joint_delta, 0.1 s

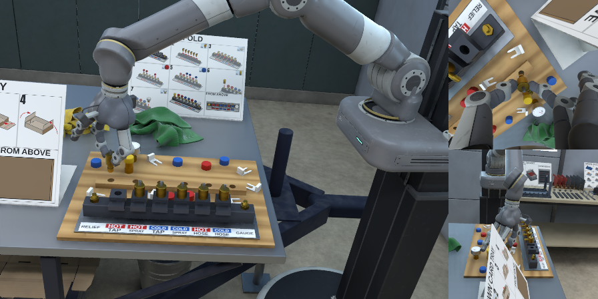R joints -7 55 -11 66 -12 64 29, 779 -7 112, 8 -8 -99, 66 -75 11, 19, tips 0 -23 175, 30 110 168, 0 20 177, -30 110 168. Torso joints 837. Camera 699 988 707, -18 -85 -49, -98 15 10

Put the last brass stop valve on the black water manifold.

R473463494527507503574485t500510497i500492505m500485494r500492505
